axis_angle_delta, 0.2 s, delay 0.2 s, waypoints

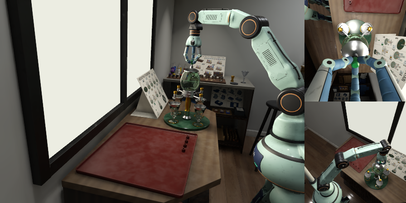R 479 -312 392, 0 0 -100, 87 -49 0, 13, tips 0 -15 144, 12 7 145, -13 7 144. Base. Camera 352 1049 562, 25 -92 -31, -96 -27 4

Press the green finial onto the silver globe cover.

position: 0.0 0.0 -1.0; gripper: 0.0; thumb: 0.0 2.0 -1.2; index: -2.6 -1.5 -2.1; middle: 2.7 -1.4 -2.0
base: 0.0 0.0 0.0
